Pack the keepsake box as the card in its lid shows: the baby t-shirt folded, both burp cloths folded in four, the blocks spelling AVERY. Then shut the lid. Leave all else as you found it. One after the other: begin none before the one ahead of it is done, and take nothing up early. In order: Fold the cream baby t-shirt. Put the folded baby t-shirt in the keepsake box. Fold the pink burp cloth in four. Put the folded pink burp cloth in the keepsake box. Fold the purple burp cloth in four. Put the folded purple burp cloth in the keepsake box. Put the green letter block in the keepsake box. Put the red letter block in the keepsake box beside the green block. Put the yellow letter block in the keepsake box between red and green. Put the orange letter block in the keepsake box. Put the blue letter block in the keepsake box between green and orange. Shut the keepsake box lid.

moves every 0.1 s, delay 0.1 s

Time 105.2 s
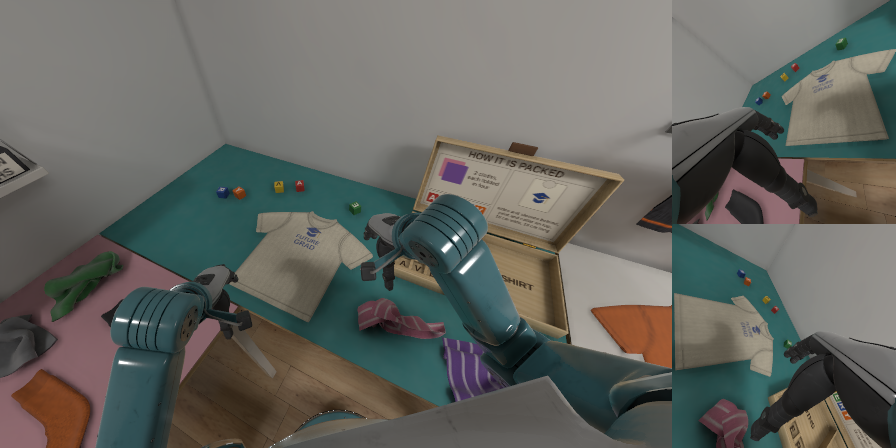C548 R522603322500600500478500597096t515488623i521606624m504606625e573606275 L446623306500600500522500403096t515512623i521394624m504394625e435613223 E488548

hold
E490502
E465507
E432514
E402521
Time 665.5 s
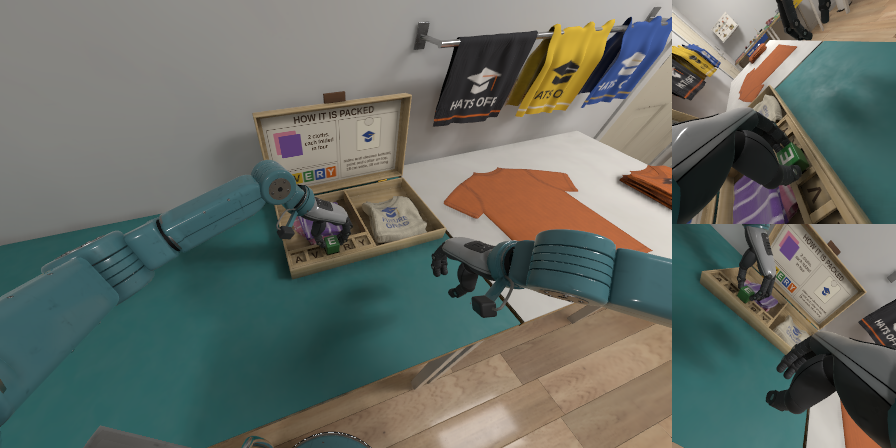C547 R554607315500600500473500596031t515524624i521570625m504570626e625553256 L498619350501600500406501467028t515474624i521432625m504431625e418577300 E510547

L500500500
hold
L500500500500499500500
L500502500
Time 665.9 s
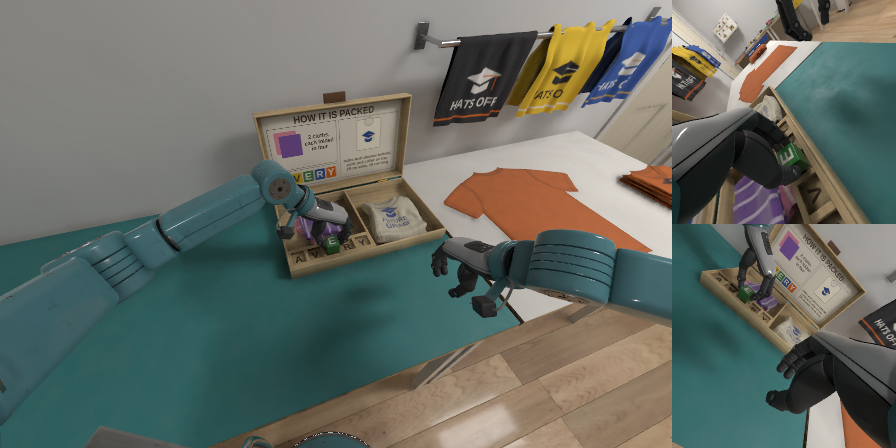C547 R554607315500600500473500596031t515524624i521570625m504570626e625553256 L498619350501600500406501467028t514474624i521432625m504431625e418577300 E510547

L500504500
L500505500
L500500500
hold
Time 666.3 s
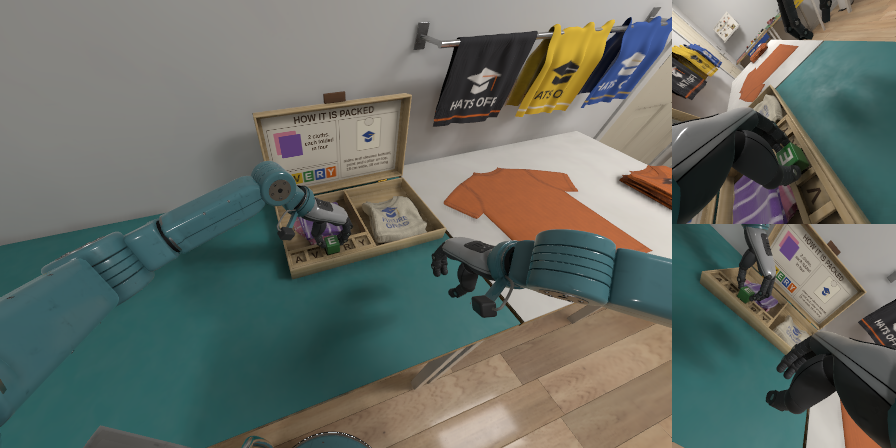C547 R554607315500600500473500596031t515524624i521570625m504570626e625553256 L498619350501600500406501466028t514474624i521432625m504431625e418577300 E510547

hold
hold
Lt503488497i499507498
hold
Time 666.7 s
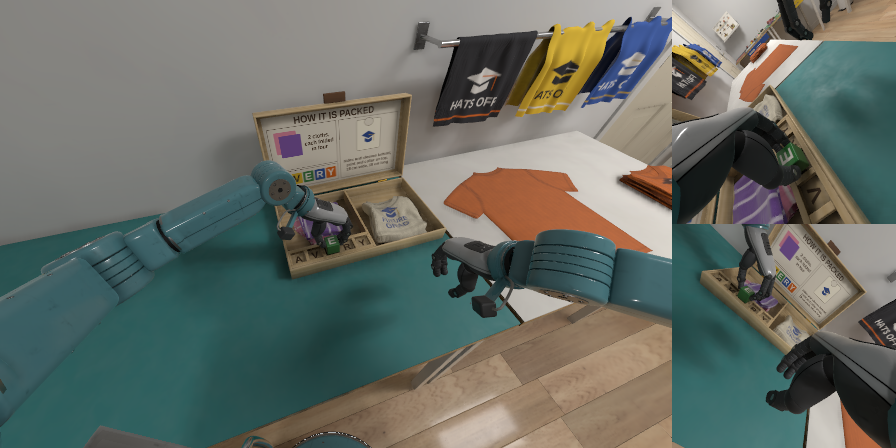C547 R554607315500600500473500596031t515524624i521570625m504570626e625553256 L498619350501600500406501466028t514474624i521432625m504431625e418577300 E510547

hold
L499500499
L498499499500500501500
L498499499
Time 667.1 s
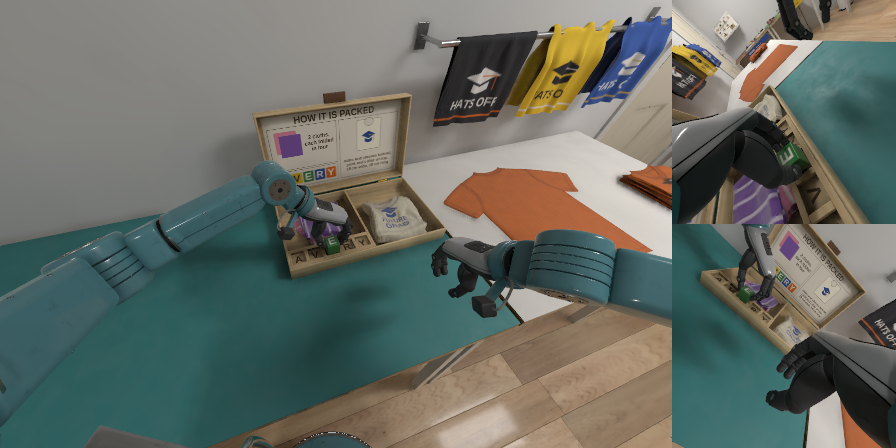C547 R554607315500600500473500596031t515524624i521570625m504570626e625553256 L497619350501600500406501466028t516474624i521431625m504431625e417577300 E510547

hold
hold
hold
L500502500
L500504500t500489497i500508498
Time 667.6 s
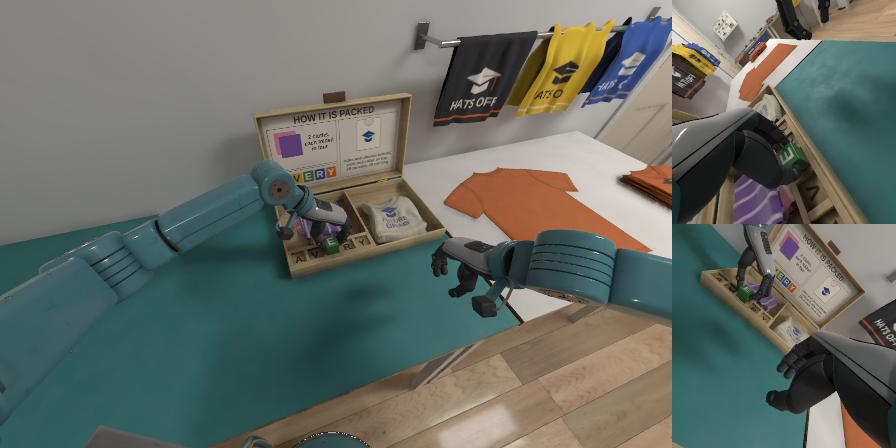C547 R554607315500600500473500596031t515524624i521570625m504570626e625553256 L497619349500600500406500466028t516474624i521431625m504431625e417577300 E510547

L500505500
L500500500
hold
hold
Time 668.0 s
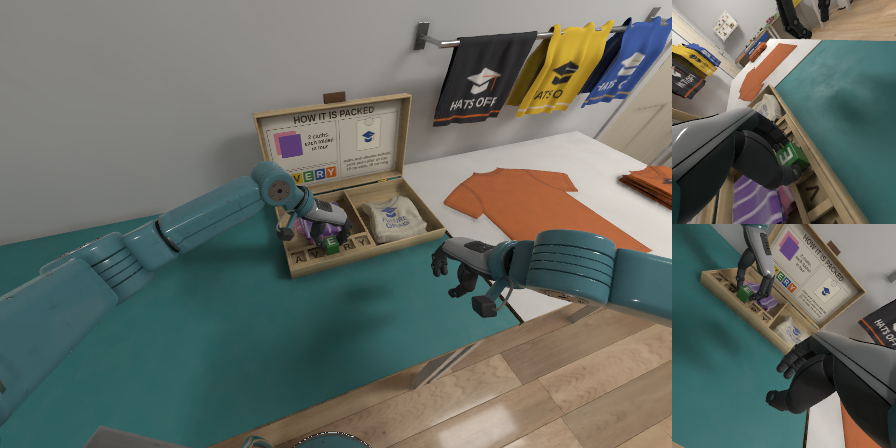C547 R554607315500600500473500596031t515524624i521570625m504570626e625553257 L497619349500600500406500466028t515474624i521431625m504431625e417577300 E510547

hold
hold
L500500500
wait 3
L500501500
hold
L501500501
L501501501
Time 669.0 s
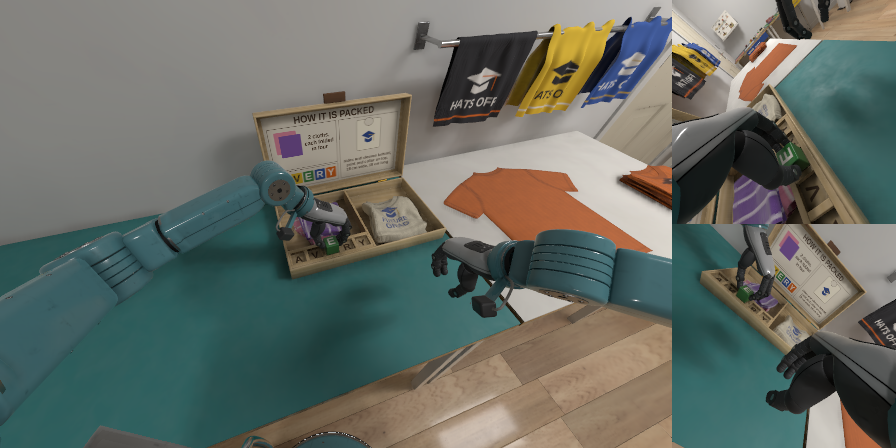C547 R554607315500600500473500596031t515524624i521570625m504570626e625553256 L497619349500600500406500466028t515474624i521432625m504431625e417577300 E510547

hold
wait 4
L500500500
L500501500
hold
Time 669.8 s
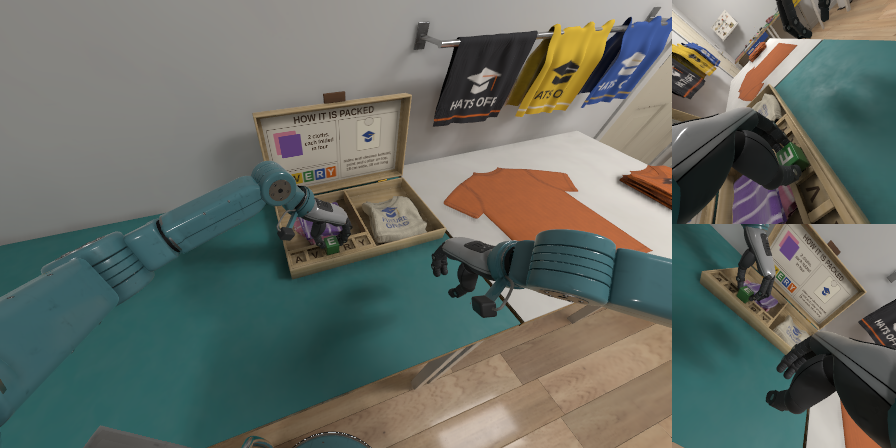C547 R554607315500600500473500596031t515524624i521570625m504570626e625553256 L497620350500600500406500466028t515474624i521432625m504431625e418577300 E510547

hold
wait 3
L500501500
hold
hold
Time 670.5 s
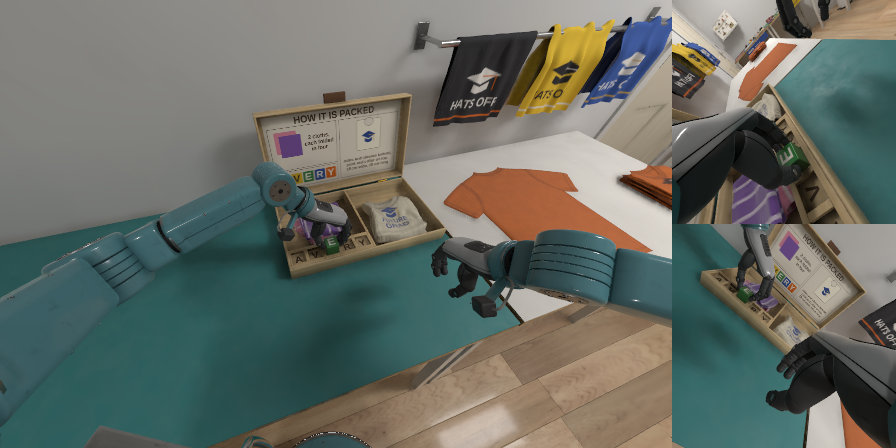C547 R554607315500600500473500596031t515524624i521570625m504570626e625553256 L497620350500600500406500466028t515474624i521432625m504431625e418577300 E510547

hold
hold
hold
L500501500
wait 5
L500501500
hold
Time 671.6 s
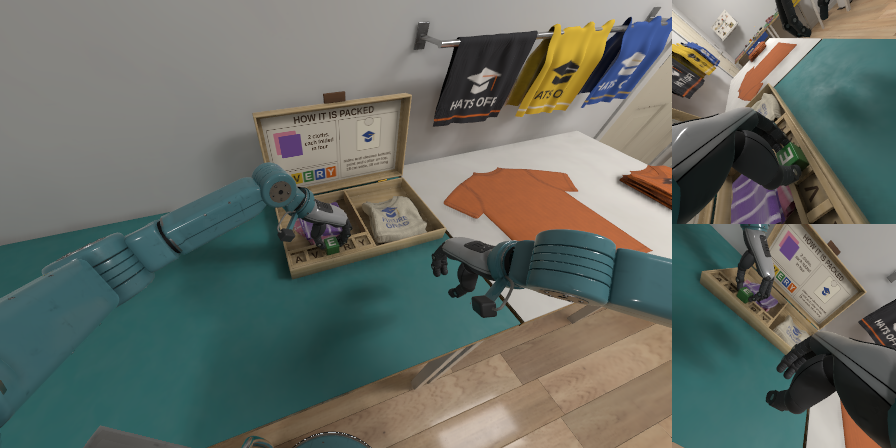C547 R554607315500600500473500596031t515524624i521570625m504570626e625553256 L497620350500600500406500466028t515474624i521432625m504431625e418577300 E510547

L500501500
hold
L500501500
hold
hold
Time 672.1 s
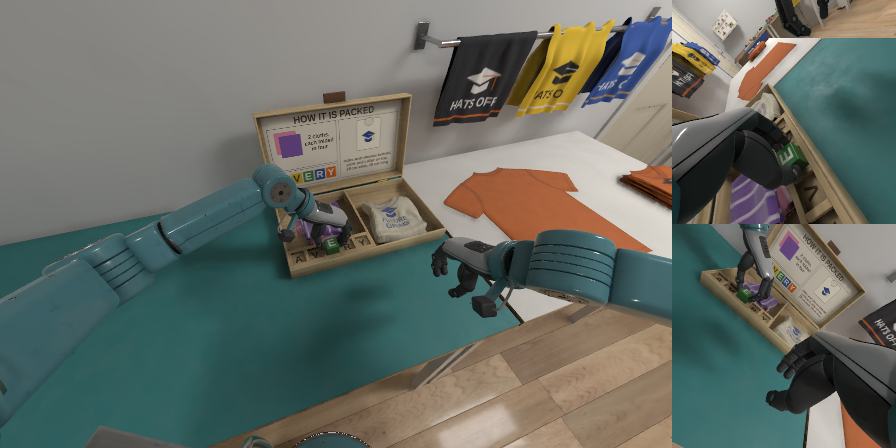C547 R554607315500600500473500596031t515524624i521570625m504570626e625553256 L497621350500600500406500466028t515474624i521432625m504431625e418577300 E510547

hold
Lt500493499i499505499m501502500
L500501500t500499500i500501500m500501500
Lt500501500i500499500m500499500
Lt500501500i500498500m500498500
Lt500502500i500498500m500497500
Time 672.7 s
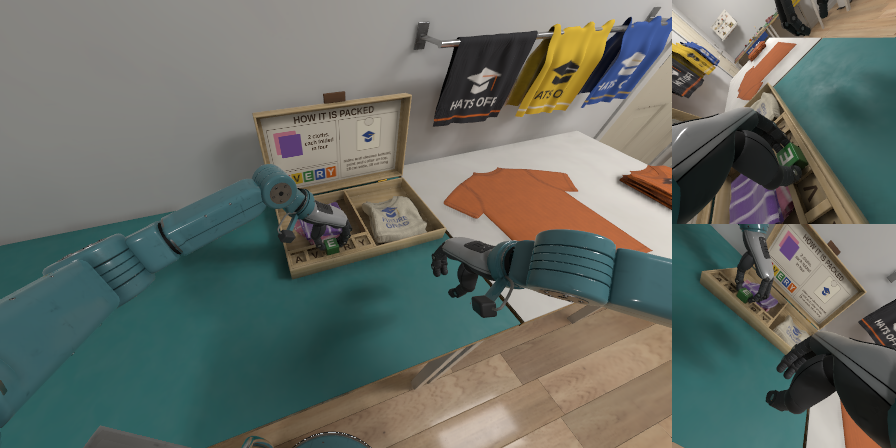C547 R554607315500600500473500596031t515524624i521570625m504570626e625553256 L497621350500600500406500466030t515475624i521431625m504430625e418578300 E510547

Lt500502500i500497500m500497500
Lt500503500
Lt500503500
Lt500503500i500499500
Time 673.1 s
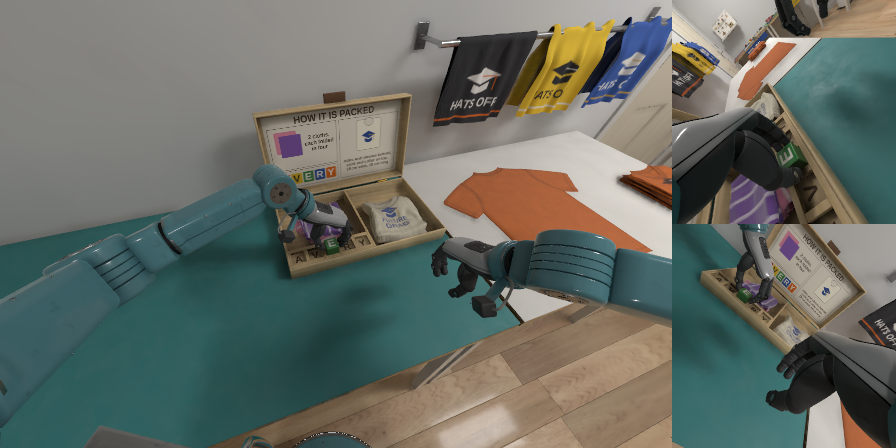C547 R554607315500600500473500596031t515524624i521570625m504570626e625553256 L497621350500600500406500466036t515478624i521427625m504427625e418578300 E510547

Li500499500
L500498500t500502500i500499500m500499500
L500494500i500499500
L500489500t500502500i500499500m500499500
L500483500i500499500m500499500
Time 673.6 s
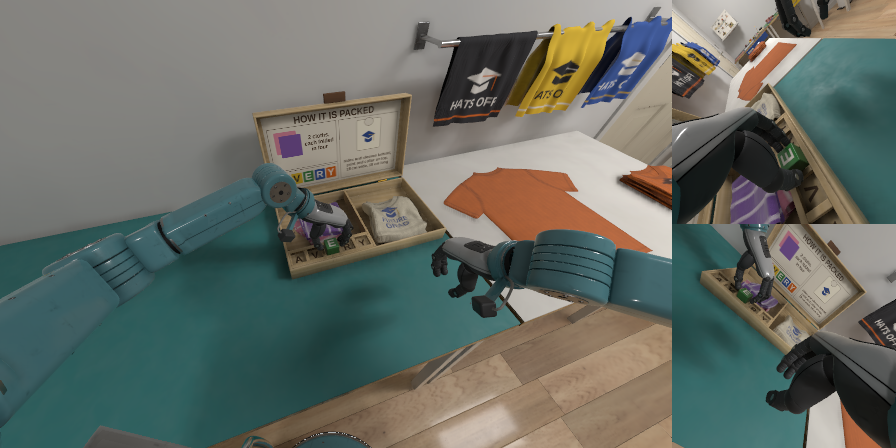C547 R554607315500600500473500596031t515524624i521570625m504570626e625553256 L497620350500600500406500466039t515480624i521426625m504426625e418577300 E510547

L500482500
L500490500
L500497500
hold
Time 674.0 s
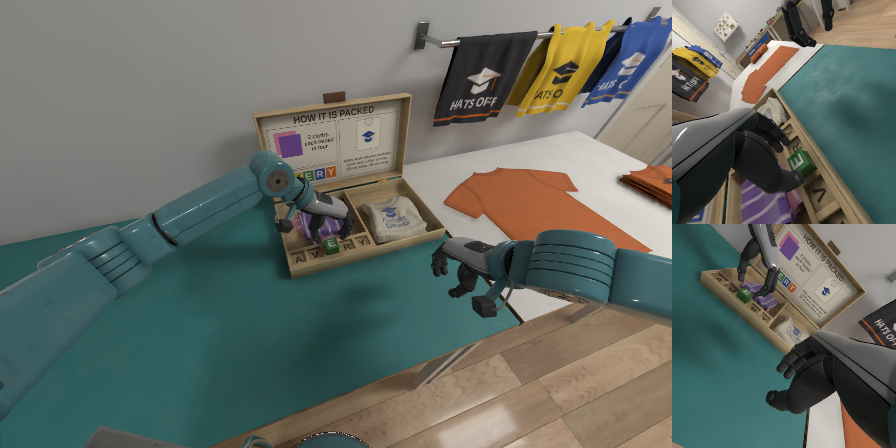C547 R554607315500600500473500596031t515524624i521570625m504570626e625553256 L497614350500600500406500466042t515481624i521425625m504425625e417575301 E510547

hold
L488497499500494500500t501503500i500497500m500497500
L477494498500487500500
L471493498500484500500i500497500
L472494497500484500500
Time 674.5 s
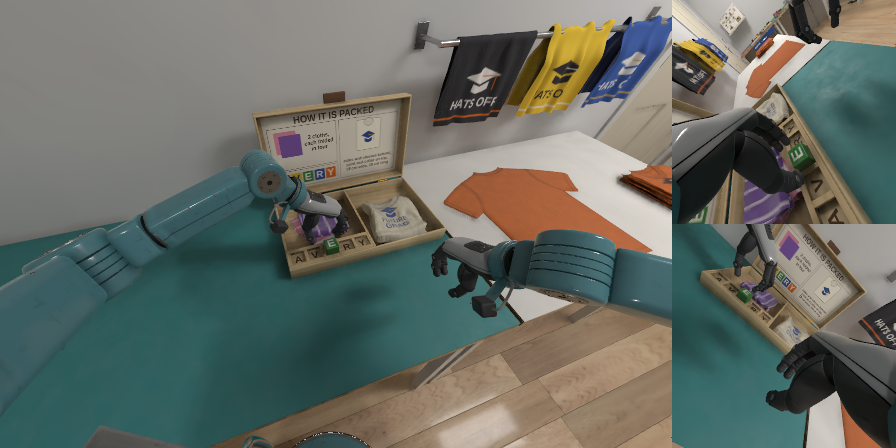C547 R554607315500600500473500596031t515524624i521570625m504570626e625553256 L492613349500600500409500458045t515483624i521423625m504423625e412575299 E510547

L473494497500484500500t500501500
L472494498500484500500
L470494498500484500500
L468494498500484500500
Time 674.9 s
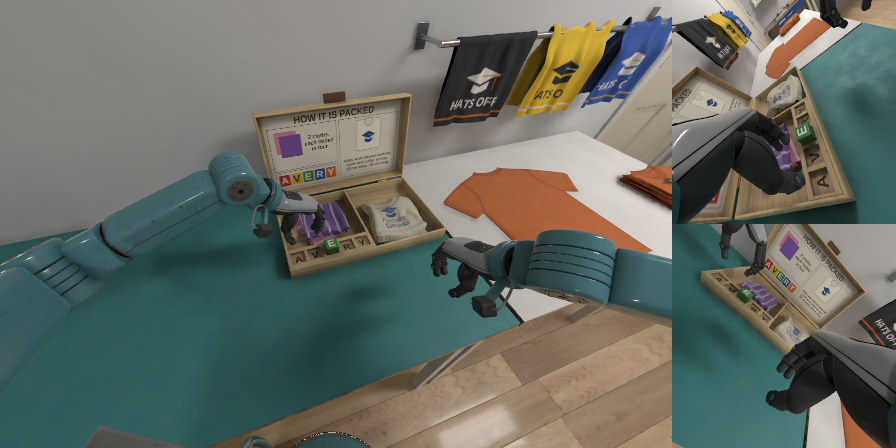C547 R554607315500600500473500596031t515524624i521570625m504570626e625553256 L480610348500600500422500437048t515484624i521422625m504422625e402574294 E510547

L466496499500484500500
L463498499499484500500
L460499500499484500500
L458499500500484500500
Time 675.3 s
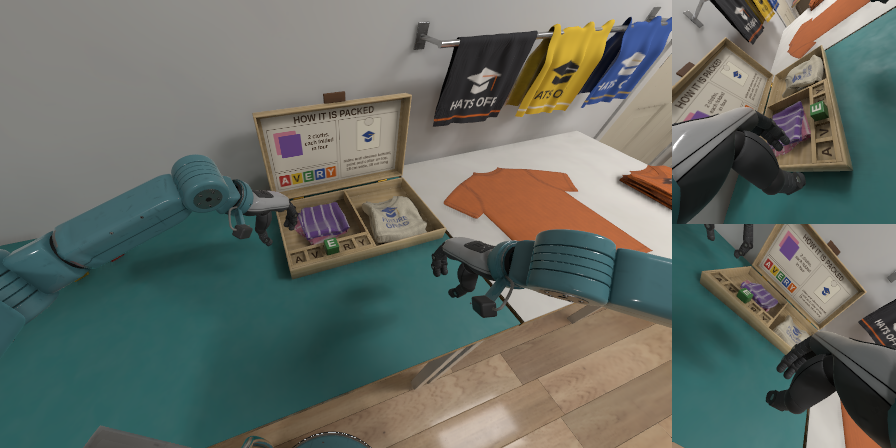C547 R554607315500600500473500596031t515524624i521570625m504570626e625553256 L466608347500600500440500420048t515485624i521422625m504422625e392571287 E510547

L457499500500484500500
L457499500500484500500
L457499501500483501500e480481482
L458500500500483501500
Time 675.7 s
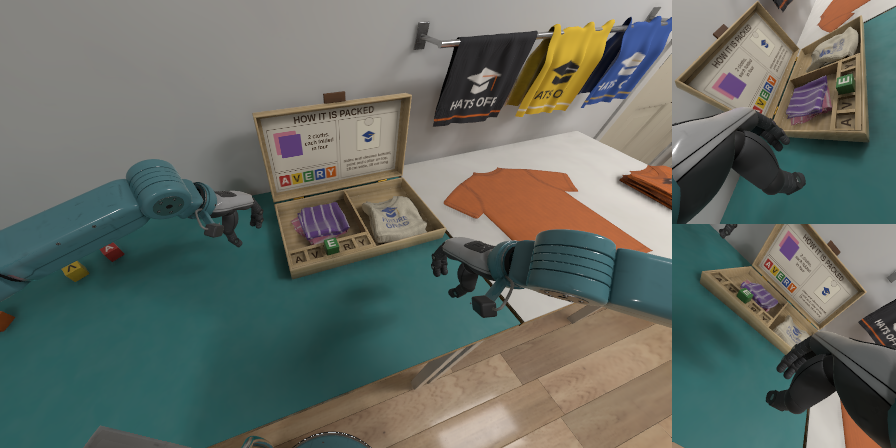C547 R554607315500600500473500596031t515524624i521570625m504570626e625553256 L447608347501600500461500408048t515485624i521422625m504422625e382566277 E510547

L458500500500484500500
L457500500500484500500
L457499501500484500500
L457499500500483500500
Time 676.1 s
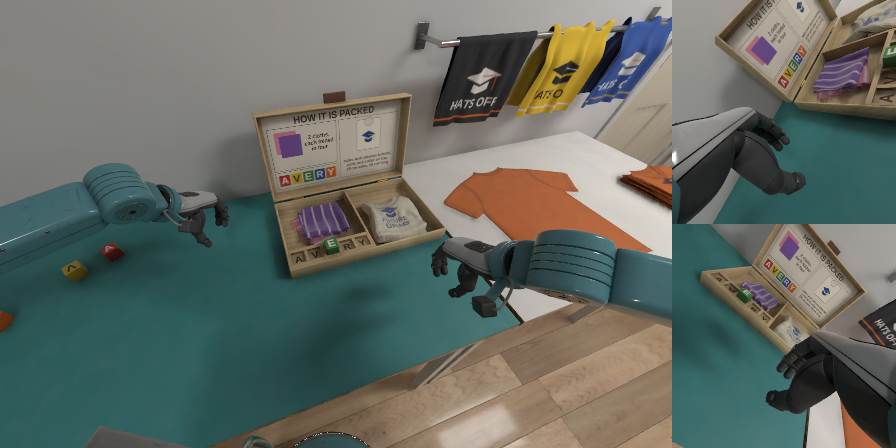C547 R554607315500600500473500596031t515524624i521570625m504570626e625553256 L429607347500600500484500401048t515485624i521422625m504422625e374557269 E510547

L458499500500483500500
L458499500500484500500
L458500501500484501500
L458501501500483501500
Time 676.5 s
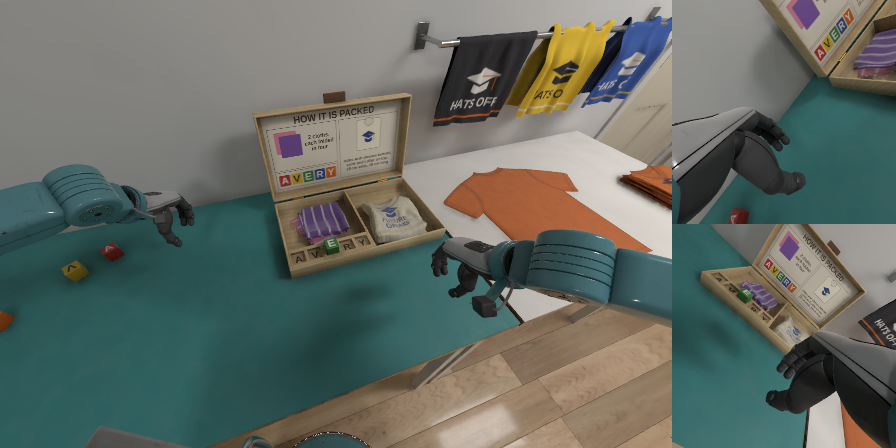C547 R554607315500600500473500596031t515524624i521570625m504570626e625553256 L410607347501600500509500400048t515485624i521422625m504422625e370548263 E510547

L459504501500483500500
L460506502500484500500
L461507502499484500500
L461507503500484500500
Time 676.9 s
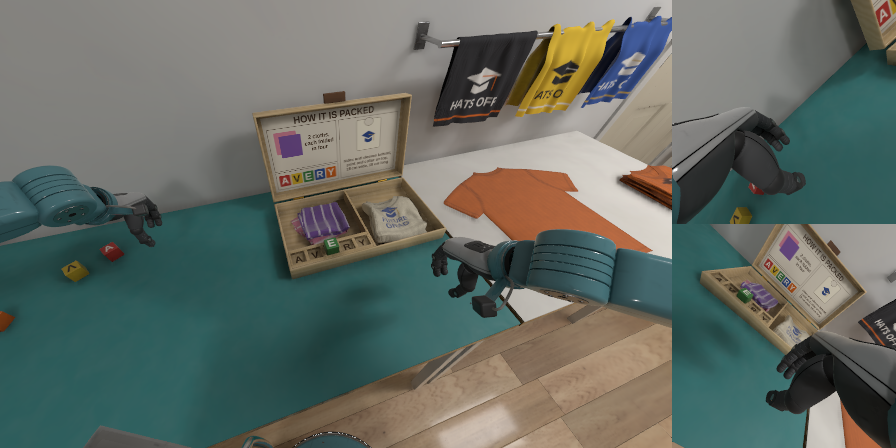C547 R554607315500600500473500596031t515524624i521570625m504570626e625553256 L392608347500600500533500406048t515485624i521422625m504422625e369543260 E510547

L462508503500484501500
L462509502500484501500
L462509502500484500500
L462508503500484500500
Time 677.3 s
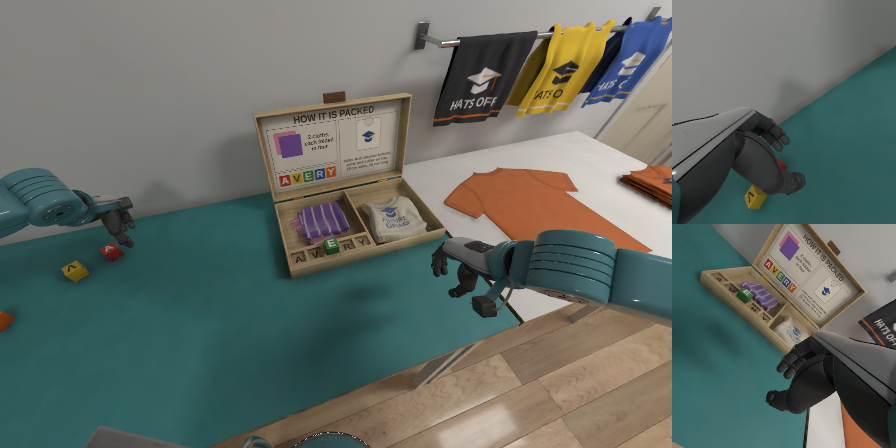C547 R554607315500600500473500596031t515524624i521570625m504570626e625553256 L376612348500600500555500417048t515485624i521422625m504422625e369544260 E510547

L464510503500484501500
L468513503500484501500
L474517503500488500500
L481519503500493500500
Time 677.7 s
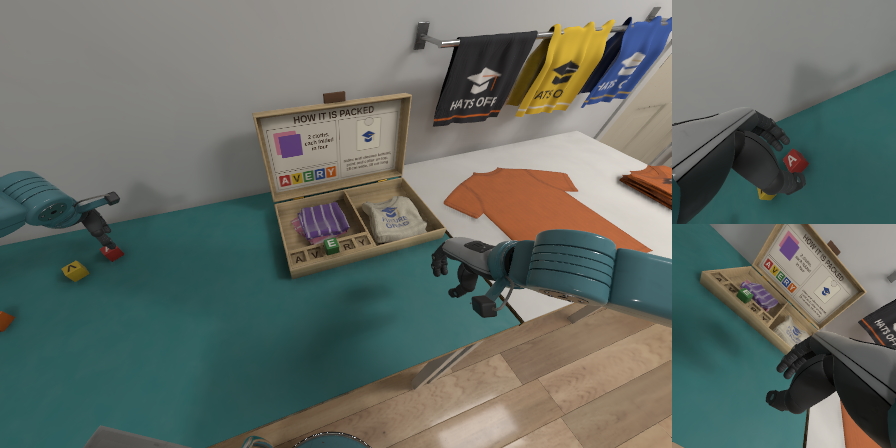C547 R554607315500600500473500596031t515524624i521570625m504570626e625553256 L360616349500600500573500432048t515485624i521422625m504422625e370549262 E510547

L489513501
hold
hold
hold
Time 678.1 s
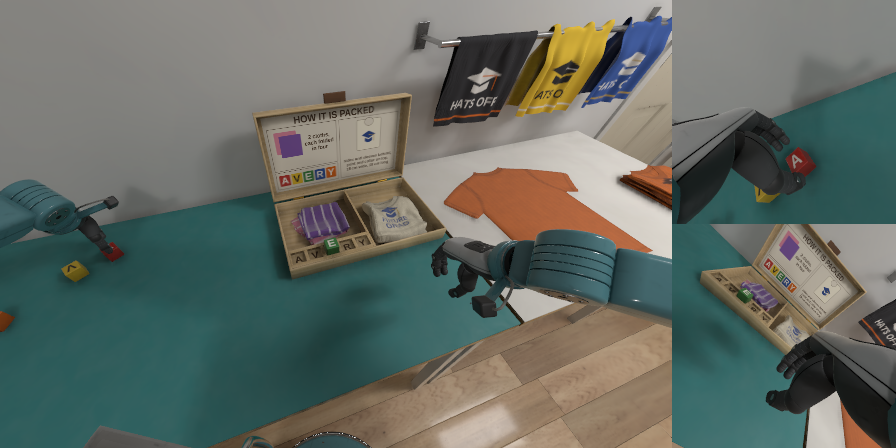C547 R554607315500600500473500596031t515524624i521570625m504570626e625553256 L355622350501600500578499437048t515485624i521422625m504422625e371553264 E510547

L499504501500499501500t500498500i500502500m500502500
L498509501500497501500t500496500
L498511501500497500500t500498500
L498510500501497500500t500496500i500503500m500502500
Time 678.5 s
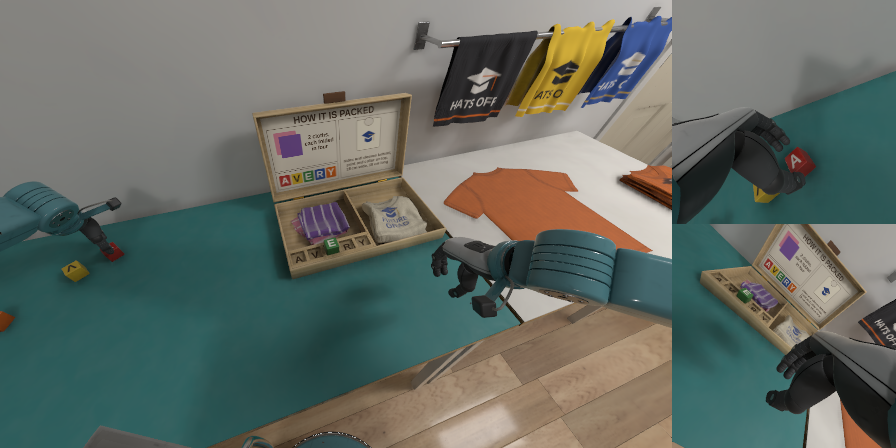C547 R554607315500600500473500596031t515524624i521570625m504570626e625553256 L354623350500600500579500438045t515483624i521423625m504423625e372554264 E510547

L499511500t500501500i500501500m500500499
L500512500t500501500m500499500
L500507500i500499500m500499500
hold
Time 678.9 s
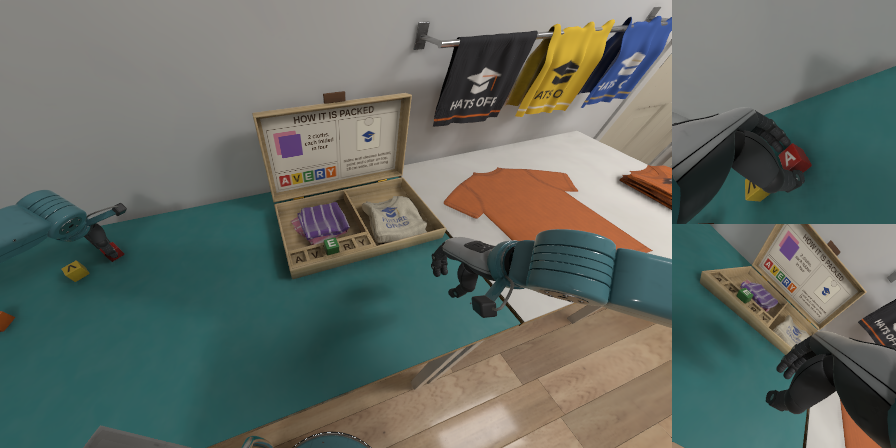C547 R554607315500600500473500596031t515524624i521570625m504570626e625553256 L354628350500600501580501441043t515482624i521425625m504424625e373557265 E510547

L500500500
hold
Lt500497500i500503500m500503500
Lt500495500i500505500m500505500
Lm500505500
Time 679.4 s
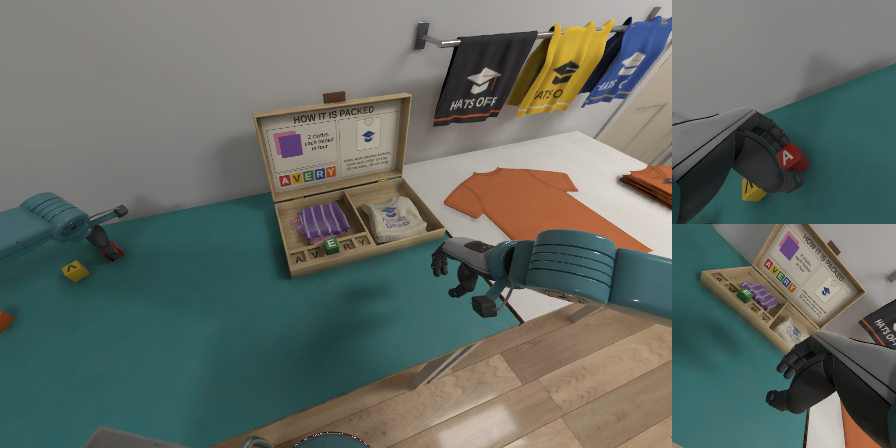C547 R554607315500600500473500596031t515524624i521570625m504570626e625553256 L354629350500600501580501440043t515483624i521425625m504424625e373558265 E510547

Lt500498500i500501500m500501500
Lt500493499i500504499m500502499
Lt499500500i500501500m500501500
Lt500495499i500504499m500503499
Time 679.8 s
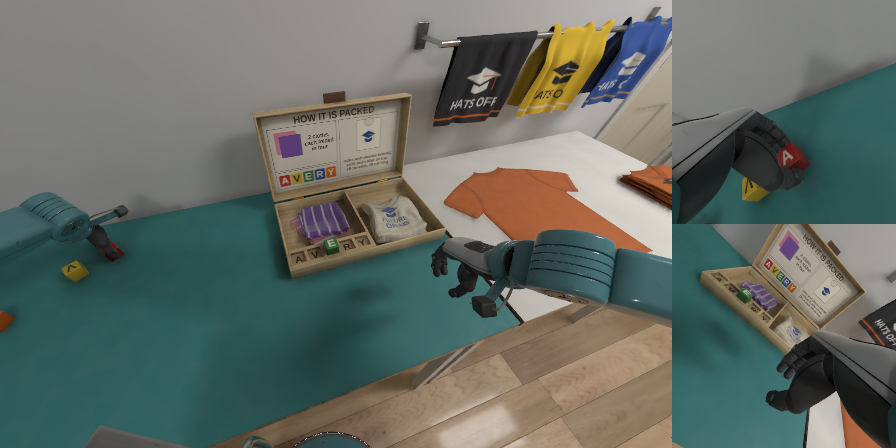C547 R554607315500600500473500596031t515524624i521570625m504570626e625553256 L354629350500600501580501440035t515478624i521429625m504428625e373558265 E510547

Lt501491498i500507499m500504499
Lt502483496i499511497m500506498
Lm500505499
Li499511497m500506499
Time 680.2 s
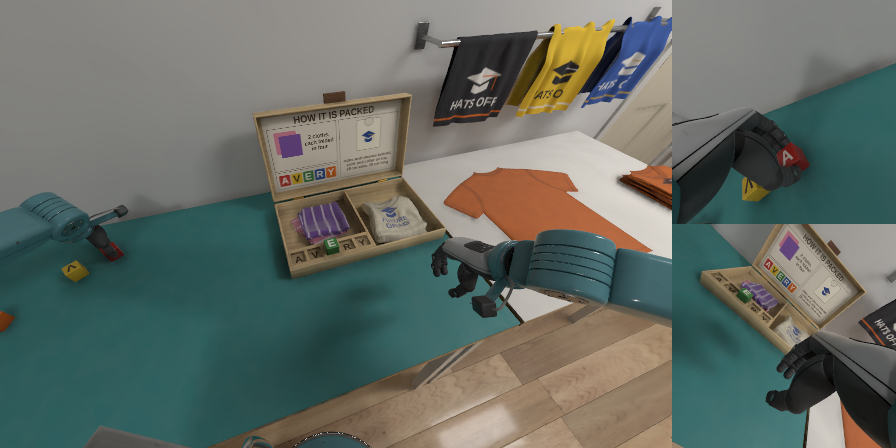C547 R554607315500600500473500596031t515524624i521570625m504570626e625553256 L354629350500600501580501440028t515474623i521432625m504431624e373558265 E510547

Lt501485496
hold
Li500511498
hold
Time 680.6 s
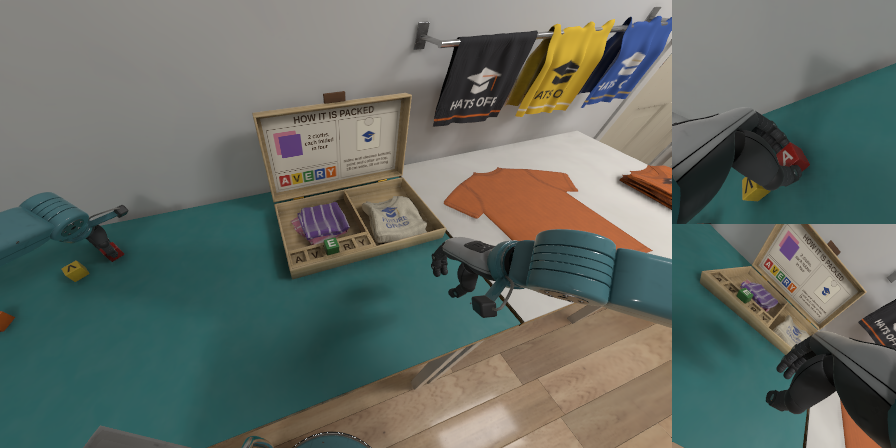C547 R554607315500600500473500596031t515524624i521570625m504570626e625553256 L354629350500600501580501440027t515474624i521432625m504432625e373558265 E510547

hold
L503490499499501500500
L507480499
L513476499499502500500
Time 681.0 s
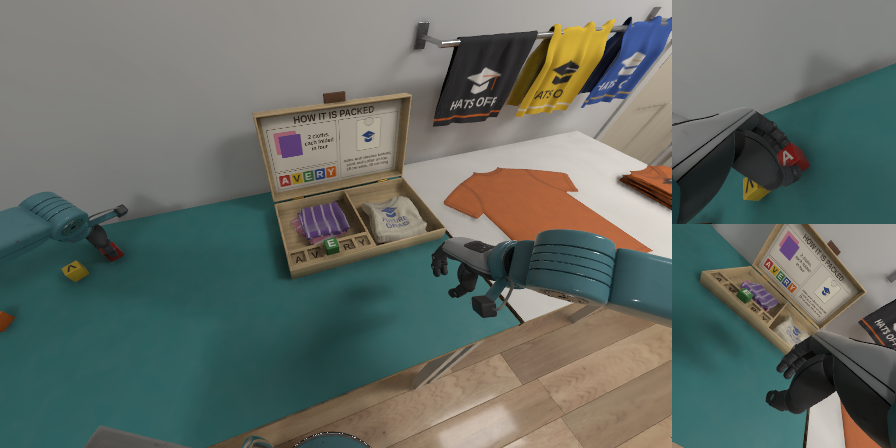C547 R554607315500600500473500596031t515524624i521570625m504570626e625553256 L354627350500600500580500440027t515474624i521432625m504432625e373557265 E510547

L519478499500504500500
L523479499500505500500
L526480498500505500500
L528482498500504499500
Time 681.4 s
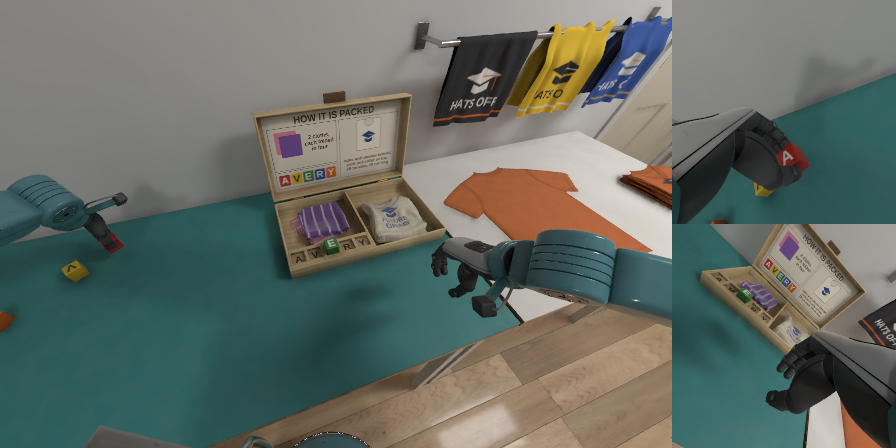C547 R554607315500600500473500596031t515524624i521570625m504570626e625553256 L362618350499600500577500436027t515474624i521433625m504432625e371551263 E510547

L530485499500505499500
L532489499500505500500
L534493498500505500500
L536496497499505500500e503505506
